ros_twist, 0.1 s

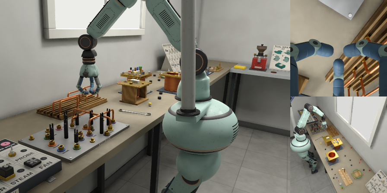R 436 152 954, -3 -2 -100, 100 -1 -3, 19, tips 0 -17 133, 15 8 132, -15 9 133. Base. Camera -363 1100 1306, 45 -85 -28, -88 -48 5

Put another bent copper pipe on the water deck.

twist: {linear: {x: 0.172, y: -0.157, z: 0.004}, angular: {x: 0.00, y: 0.00, z: 0.00}}
gripper: {position: 0.019}
thumb: {thumb_x: 0.000, thumb_y: 0.000, thumb_z: 0.000}
index: {index_x: 0.000, index_y: 0.000, index_z: 0.000}
middle: {middle_x: 0.000, middle_y: 0.000, middle_z: 0.000}
cmd_vel: {linear: {x: 0.000, y: 0.000}, angular: {z: 0.00}}
